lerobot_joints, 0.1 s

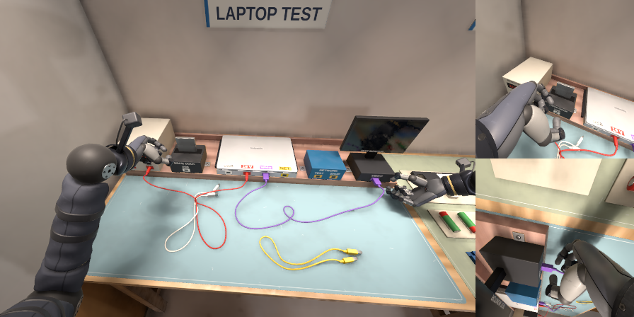R joints 68 63 -91 40 -32 76 -98, 572 -499 887, 49 86 -13, -15 -7 -99, 11, tips 17 28 106, 17 66 108, 6 43 73, -10 41 62, -22 39 58. L joints 21 28 -4 130 26 -90 75, 538 216 1026, 39 -57 -72, -81 -58 1, 16, tips 17 -26 106, 17 -69 108, 6 -44 74, -10 -40 66, -21 -39 60. Torso joints 689. Base. Camera 134 2 1405, 72 3 -69, 3 -100 0
{"right_j1.pos": 67.6, "right_j2.pos": 63.1, "right_j3.pos": -91.0, "right_j4.pos": 39.7, "right_j5.pos": -32.4, "right_j6.pos": 75.8, "right_j7.pos": -98.1, "right_grip.pos": 12, "right_thumb_x.pos": 16.8, "right_thumb_y.pos": 28.3, "right_thumb_z.pos": 106.3, "right_index_x.pos": 17.4, "right_index_y.pos": 65.9, "right_index_z.pos": 107.6, "right_middle_x.pos": 6.4, "right_middle_y.pos": 43.4, "right_middle_z.pos": 73.1, "right_ring_x.pos": -10.1, "right_ring_y.pos": 40.7, "right_ring_z.pos": 62.5, "right_little_x.pos": -21.8, "right_little_y.pos": 39.2, "right_little_z.pos": 57.6, "left_j1.pos": 21.0, "left_j2.pos": 27.9, "left_j3.pos": -4.2, "left_j4.pos": 130.4, "left_j5.pos": 26.3, "left_j6.pos": -90.5, "left_j7.pos": 74.9, "left_grip.pos": 16, "left_thumb_x.pos": 17.0, "left_thumb_y.pos": -25.5, "left_thumb_z.pos": 105.9, "left_index_x.pos": 17.1, "left_index_y.pos": -68.8, "left_index_z.pos": 107.5, "left_middle_x.pos": 6.2, "left_middle_y.pos": -43.6, "left_middle_z.pos": 74.2, "left_ring_x.pos": -9.8, "left_ring_y.pos": -40.2, "left_ring_z.pos": 66.0, "left_little_x.pos": -21.1, "left_little_y.pos": -38.7, "left_little_z.pos": 60.0, "t1.pos": 689.5, "forward.pos": 0.0, "left.pos": 0.0, "turn_left.pos": 0.0}

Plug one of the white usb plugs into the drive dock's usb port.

{"right_j1.pos": 70.7, "right_j2.pos": 72.0, "right_j3.pos": -94.4, "right_j4.pos": 52.3, "right_j5.pos": -32.0, "right_j6.pos": 72.8, "right_j7.pos": -96.0, "right_grip.pos": 12, "right_thumb_x.pos": 17.3, "right_thumb_y.pos": 28.4, "right_thumb_z.pos": 106.4, "right_index_x.pos": 17.5, "right_index_y.pos": 65.8, "right_index_z.pos": 107.8, "right_middle_x.pos": 6.4, "right_middle_y.pos": 43.6, "right_middle_z.pos": 74.0, "right_ring_x.pos": -10.1, "right_ring_y.pos": 40.6, "right_ring_z.pos": 64.5, "right_little_x.pos": -20.8, "right_little_y.pos": 39.1, "right_little_z.pos": 58.8, "left_j1.pos": 21.1, "left_j2.pos": 28.0, "left_j3.pos": -4.1, "left_j4.pos": 130.6, "left_j5.pos": 27.2, "left_j6.pos": -90.4, "left_j7.pos": 74.5, "left_grip.pos": 17, "left_thumb_x.pos": 17.0, "left_thumb_y.pos": -25.5, "left_thumb_z.pos": 105.9, "left_index_x.pos": 17.3, "left_index_y.pos": -69.3, "left_index_z.pos": 107.5, "left_middle_x.pos": 6.2, "left_middle_y.pos": -43.6, "left_middle_z.pos": 73.4, "left_ring_x.pos": -9.9, "left_ring_y.pos": -40.1, "left_ring_z.pos": 65.7, "left_little_x.pos": -20.9, "left_little_y.pos": -38.8, "left_little_z.pos": 60.0, "t1.pos": 688.8, "forward.pos": 0.0, "left.pos": 0.0, "turn_left.pos": 0.0}
